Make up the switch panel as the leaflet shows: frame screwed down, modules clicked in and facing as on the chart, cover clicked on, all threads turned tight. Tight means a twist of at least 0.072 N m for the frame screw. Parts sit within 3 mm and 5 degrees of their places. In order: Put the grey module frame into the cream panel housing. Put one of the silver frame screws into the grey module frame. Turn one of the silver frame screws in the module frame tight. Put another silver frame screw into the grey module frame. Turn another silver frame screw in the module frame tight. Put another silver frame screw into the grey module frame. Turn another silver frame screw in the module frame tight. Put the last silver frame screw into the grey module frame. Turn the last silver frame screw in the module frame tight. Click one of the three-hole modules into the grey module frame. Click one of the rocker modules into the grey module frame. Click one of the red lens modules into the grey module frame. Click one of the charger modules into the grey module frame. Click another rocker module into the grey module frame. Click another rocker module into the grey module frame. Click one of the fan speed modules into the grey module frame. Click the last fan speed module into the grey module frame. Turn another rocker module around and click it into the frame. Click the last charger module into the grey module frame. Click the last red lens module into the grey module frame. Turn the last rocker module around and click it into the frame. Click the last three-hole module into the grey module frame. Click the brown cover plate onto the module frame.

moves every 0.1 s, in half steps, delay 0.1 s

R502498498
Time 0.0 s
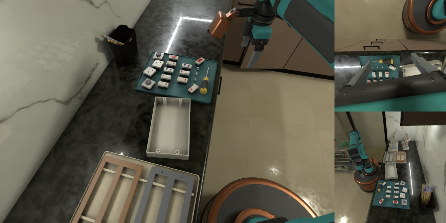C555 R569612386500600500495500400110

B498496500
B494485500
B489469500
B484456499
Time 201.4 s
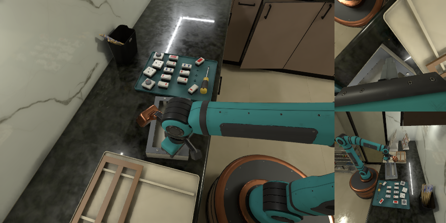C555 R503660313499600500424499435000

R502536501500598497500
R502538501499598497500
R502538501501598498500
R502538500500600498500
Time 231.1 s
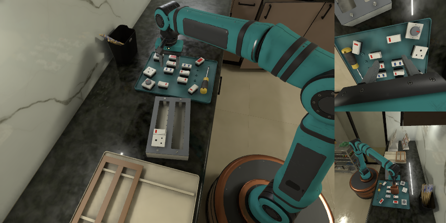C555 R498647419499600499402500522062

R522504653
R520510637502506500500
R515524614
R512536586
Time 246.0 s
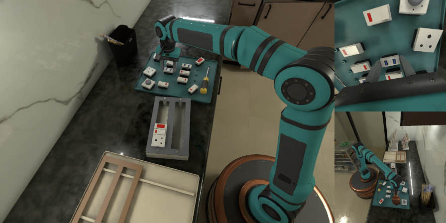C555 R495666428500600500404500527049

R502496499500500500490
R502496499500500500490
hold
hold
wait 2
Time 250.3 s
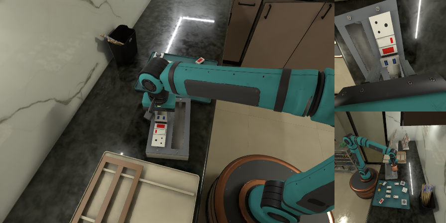C555 R488655345500600500401500510049

R502514498
R502514498
R502512498
R502512498
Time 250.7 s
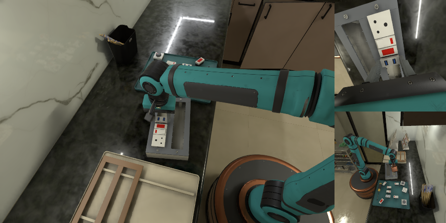C555 R488657345500600500401500510049

R502514498
R502516498
R502516498
R502516498
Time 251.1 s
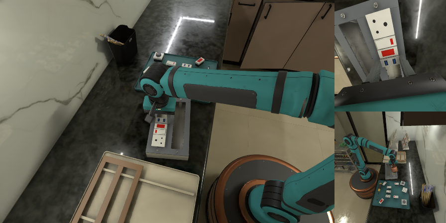C555 R488659345500600500401500510049

R502520498
R500522498
R502524498
R502522498
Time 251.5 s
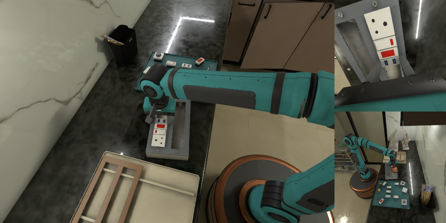C555 R488660345500600500401500510049

R502498500
hold
R502498498
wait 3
R502498498500500500513
hold
hold
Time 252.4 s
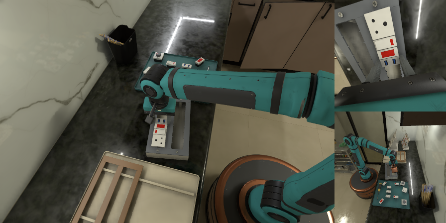C555 R488660345500600500401500510062

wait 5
R502498500
hold
hold
hold
R502470500
R505442506
R513422533
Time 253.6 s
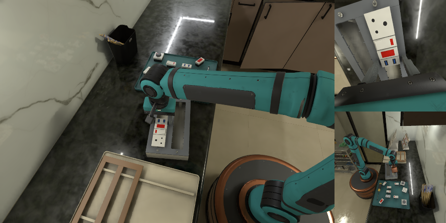C555 R488659345500600500401500510062

R525424564500502502500
R538448597500504500500
R544470616500506500500
R548486627500508500500
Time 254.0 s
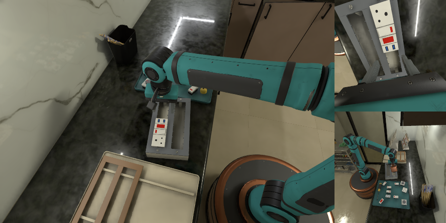C555 R492648356500600500401500511062

R550494631500510500500
R552498632500510500500
R552498632502510500500
R552498631502510500500
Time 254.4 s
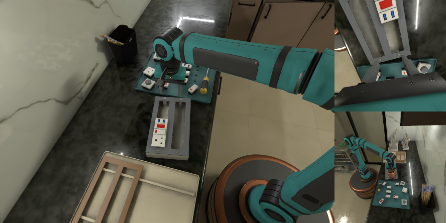C555 R500647377499600499401500516062

R550498631502510500500
R550500633502510498500
R550500633502510498500
R549504629502508500500
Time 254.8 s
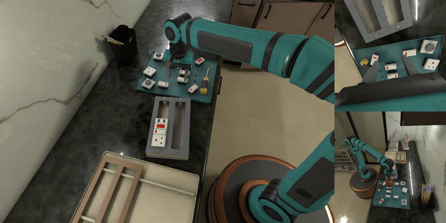C555 R508647399500600499402500522062

R547510620502508500500
R540524601
R530538577
R519544547
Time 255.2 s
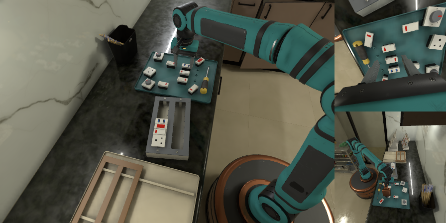C555 R515649418500600499403500526062

R511542524
R505526509
R502514501
hold
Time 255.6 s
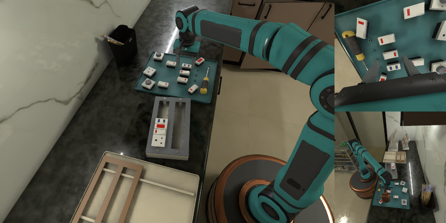C555 R516656422500600500403500526062

hold
hold
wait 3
R501510498
R499526498
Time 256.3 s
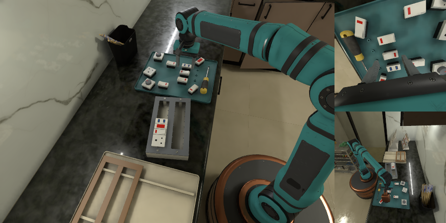C555 R516656422500600500403500526062

R499540498
R499546498
R501540498
R502530499
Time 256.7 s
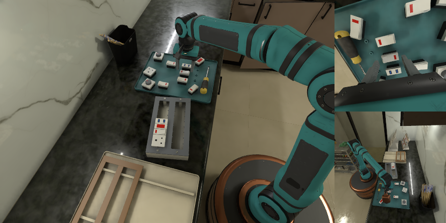C555 R516663422500600500403500526062

R502518499
hold
R501500498
R501496498500500500460
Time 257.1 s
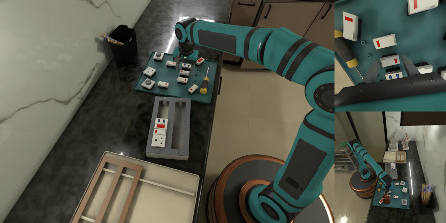C555 R516667422500600500403500526062

R501496498500500500460
R501496498500500500460
R501498498500500500490
R501498498500500500490
R502496499500500500490
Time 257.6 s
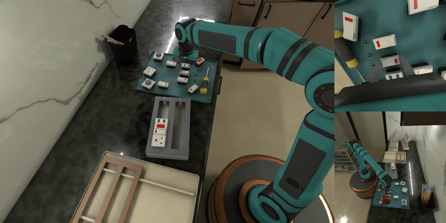C555 R516667422500600500403500526049

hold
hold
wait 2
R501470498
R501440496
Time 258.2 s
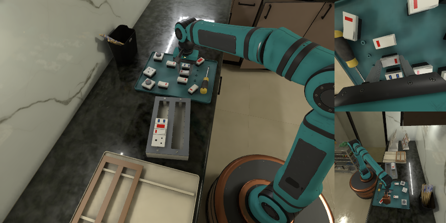C555 R516666423500600500403500526049

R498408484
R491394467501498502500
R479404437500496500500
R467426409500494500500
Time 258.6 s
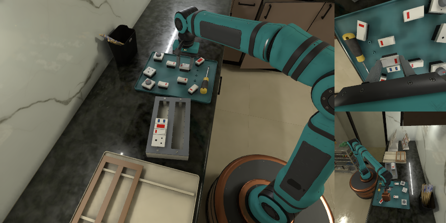C555 R514651418500600500403500525050

R458454387500492500500
R454478375500490500500
R453490372500490500500
R454496369498490500500
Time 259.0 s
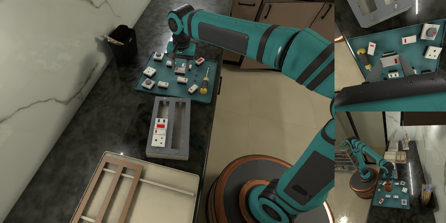C555 R507646400501600501402500521049

R452498369498490502500
R454498368498490502500
R452498370500490502500
R452498370500490500500
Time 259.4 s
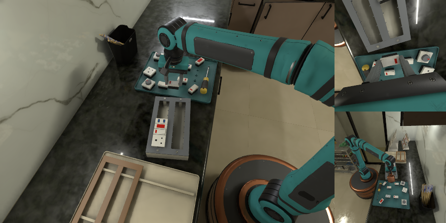C555 R499646379500600501401500515049

R454500373498492500500
R457502381498492500500
R463506394
R468514411
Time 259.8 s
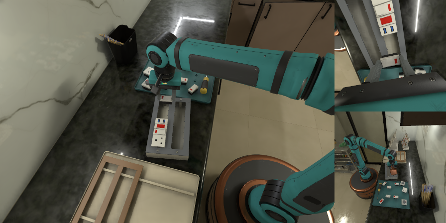C555 R492646360500600501401500511049

R478522440
R488528465
R496522484
hold
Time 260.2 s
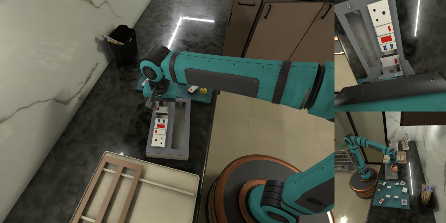C555 R489650352500600500401500510049

hold
R502498498
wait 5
R502500498
R502504498
R502508498
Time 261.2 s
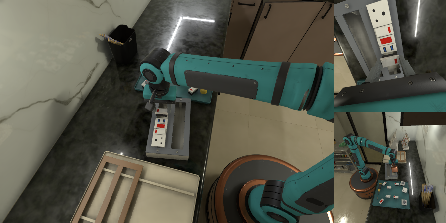C555 R489651352500600500401500510049

R502512498
R502512498
R502514498
R502512498
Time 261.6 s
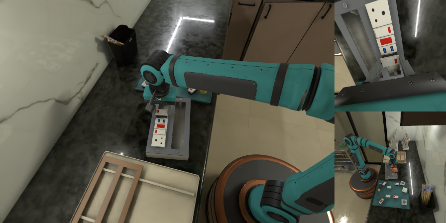C555 R489653352500600500401500510049

R502512498
R502512498
R502512498
R502512500
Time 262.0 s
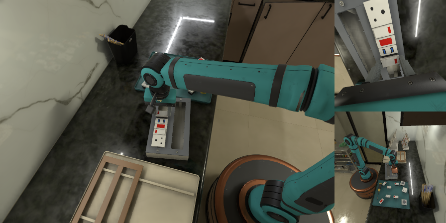C555 R489656351500600500401500510049

R502514498
R502514498
R502516498
R502518498
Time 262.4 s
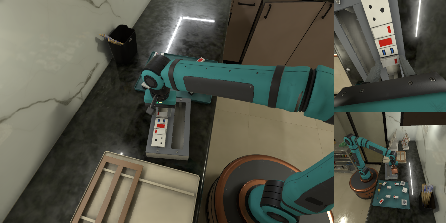C555 R489658352500600500401500510049

R502516498
R502516498
R502520498
R502524498
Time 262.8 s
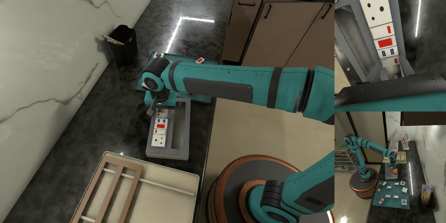C555 R489659352500600500401500510049

R502522498
R502522498
R502498498
hold
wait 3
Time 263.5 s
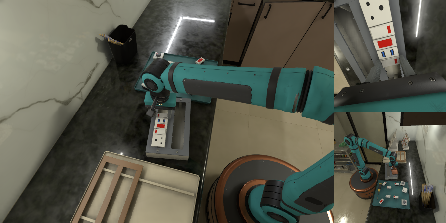C555 R489660352500600500401500510049

hold
R502498498500500500513
hold
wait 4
R502466500
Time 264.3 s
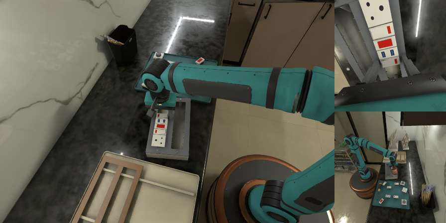C555 R489660352500600500401500510062

R507438505500496500500
R527420527500486500500
R548426554500476500500
R562448571500464500500
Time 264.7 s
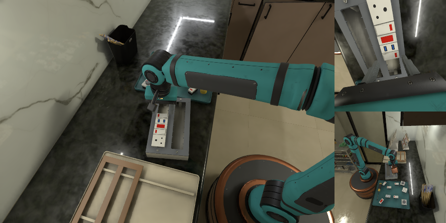C555 R492650355500600500400500504062

R567470575500456500500
R566488574500450500500
R565496573500450500500
R566498574502450500500
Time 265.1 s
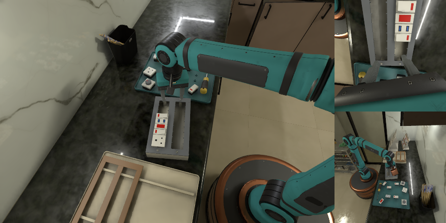C555 R502647368500600499402500478062

R566496574502450500500
R566496574502448501500
R564498573500448500500
R566502577501450498500
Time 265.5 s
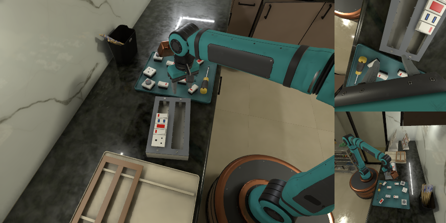C555 R512647380499600500413499451062

R566508575501452498500
R562520569503460499500
R555534559502470501500
R539544541502482501500
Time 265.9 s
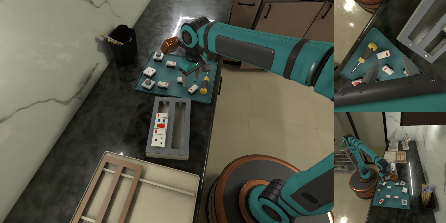C555 R522650392500600500427500432062

R522544523
R509530508
hold
hold
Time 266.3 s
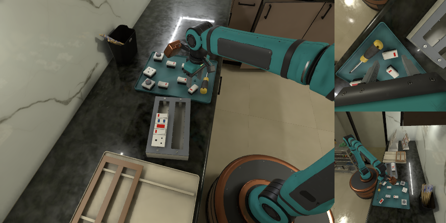C555 R525656395500600500430500429062

hold
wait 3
R501512499
R501528499
R501542499
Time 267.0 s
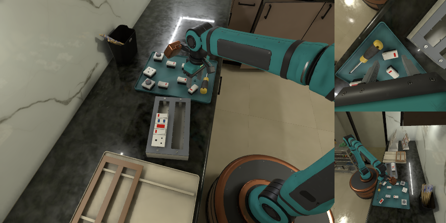C555 R525658395500600500429500429062

R501546499
R503542497
R503532497
R503520497
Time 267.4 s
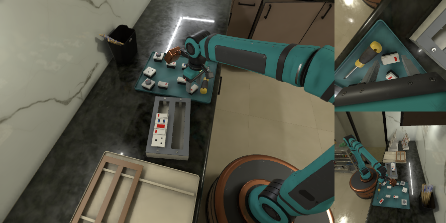C555 R525665395500600500429500429062

hold
hold
R501498499500500500460
R501496499500500500460
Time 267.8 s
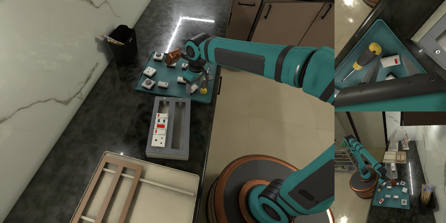C555 R525667395500600500429500429049

R501496499500500500460
R501496499500500500490
R501498499500500500490
R501498499500500500490
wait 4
R500466497
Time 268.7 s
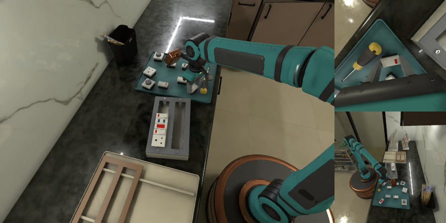C555 R525667395500600500429500429049

R499434496500502500500
R489402486500512500500
R479392473500524500500
R464406457500536500500
